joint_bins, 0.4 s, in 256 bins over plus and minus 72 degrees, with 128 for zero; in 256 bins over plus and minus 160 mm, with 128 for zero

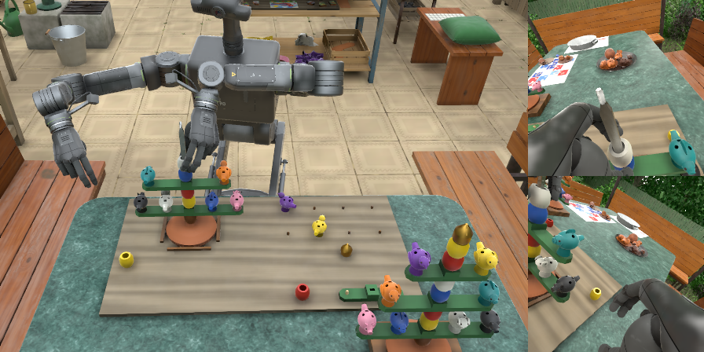R joints 95 62 -61 89 99 -67 -3, 595 -293 185, 6 24 -97, 85 50 17, 45, tips 15 17 124, 24 76 125, 6 77 125, -10 40 66, -22 39 60. L joints 131 18 -95 94 76 -79 113, 577 -29 260, 19 -39 -90, -90 -43 -1, 43, tips 15 -18 124, 24 -75 125, 6 -76 125, -10 -42 57, -22 -41 51. Torso joints 155. Base. Camera 1520 297 999, -77 -10 -63, -14 99 2

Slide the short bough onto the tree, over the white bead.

128 128 128 128 128 128 128 118 128 128 128 128 128 128 128 128 128 128 128 128 128 128 128 131 131 131 128 132 125 124 118 128 128 128 127 127 128 128 128 128 128 129 132 129 129 132 128 128 128 128
